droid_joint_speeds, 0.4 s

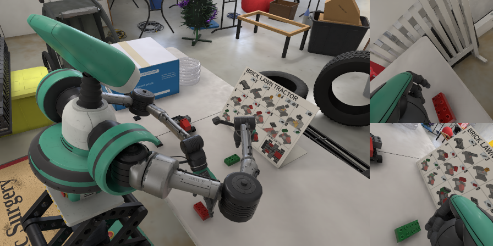R joints 94 63 -86 105 76 -51 14, 587 -202 841, -1 -1 -100, 85 52 -1, 0, tips 21 44 80, 17 47 124, 7 44 74, -10 40 66, -22 39 60. L joints 82 -11 -90 87 69 -56 -1, 305 -294 793, 0 0 -100, 14 99 0, 59, tips 15 4 124, 15 -97 125, 6 -44 75, -9 -40 66, -21 -39 59. Torso joints 172. Base. Camera -144 -707 1629, 52 60 -62, 76 -65 1

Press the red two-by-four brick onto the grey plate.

[0.00, 0.00, 0.00, -0.01, 0.00, 0.00, 0.00, 1.00, 0.000, 0.000, 0.000, 0.000, 0.000, 0.000, 0.000, 0.000, 0.000, 0.000, 0.000, 0.000, 0.000, 0.000, 0.000, -0.01, 0.00, -0.01, -0.01, -0.01, 0.01, 0.01, 0.39, 0.000, -0.004, 0.000, 0.000, 0.003, 0.000, 0.000, 0.000, 0.000, 0.000, 0.000, 0.000, 0.000, 0.000, 0.000, 0.000, 0.000, 0.000, 0.000]
